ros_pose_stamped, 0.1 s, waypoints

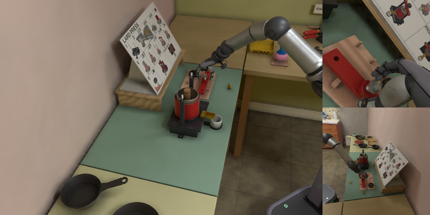R 271 -668 53, 0 0 -100, 71 -71 0, 46, tips 13 10 105, 20 69 106, 6 69 106, -8 34 56. Base. Camera 1021 376 943, -33 -69 -65, -88 46 -5
pose: {position: {x: 0.2713, y: -0.6680, z: 0.0529}, orientation: {x: -0.923, y: -0.384, z: -0.001, w: 0.000}}
gripper: {position: 0.0458}
thumb: {thumb_x: 0.0126, thumb_y: 0.0103, thumb_z: 0.1048}
index: {index_x: 0.0199, index_y: 0.0685, index_z: 0.1057}
middle: {middle_x: 0.0057, middle_y: 0.0689, middle_z: 0.1056}
ring: {ring_x: -0.0083, ring_y: 0.0336, ring_z: 0.0555}
base: {forward: 0.0000, left: 0.0000, turn_left: 0.000}

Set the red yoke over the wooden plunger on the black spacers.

pose: {position: {x: 0.2711, y: -0.6680, z: 0.0317}, orientation: {x: -0.925, y: -0.379, z: 0.003, w: -0.001}}
gripper: {position: 0.0459}
thumb: {thumb_x: 0.0126, thumb_y: 0.0106, thumb_z: 0.1048}
index: {index_x: 0.0198, index_y: 0.0682, index_z: 0.1057}
middle: {middle_x: 0.0057, middle_y: 0.0685, middle_z: 0.1056}
ring: {ring_x: -0.0083, ring_y: 0.0336, ring_z: 0.0556}
base: {forward: -0.0004, left: -0.0001, turn_left: 0.000}
